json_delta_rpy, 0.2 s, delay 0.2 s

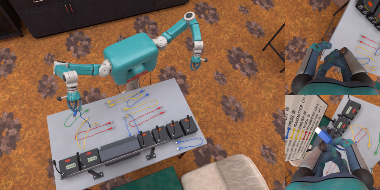R 345 -574 541, 55 -31 -77, -68 37 -63, 0, tips 0 16 97, 8 0 122, 0 -15 75, -6 0 120. L 361 415 292, 38 -17 -91, 82 -38 42, 0, tips 0 -15 99, 12 0 123, 0 16 75, -12 0 123. Base. Camera 960 -478 1659, -39 25 -88, 51 86 1

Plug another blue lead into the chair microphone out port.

{}
